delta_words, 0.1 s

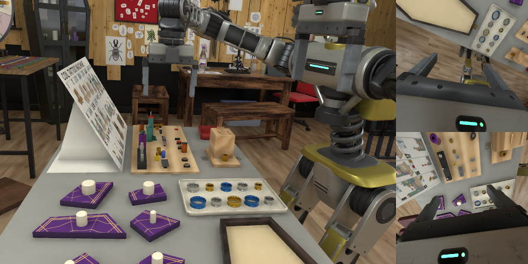R -64 157 835, 0 100 0, 98 0 18, 110. L 217 64 564, 0 100 0, -35 0 94, 110. Base. Camera 383, 2 30 95, 100 -7 0

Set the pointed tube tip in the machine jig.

R left 2 down 1 tipaway 0 L right 0 B500500500
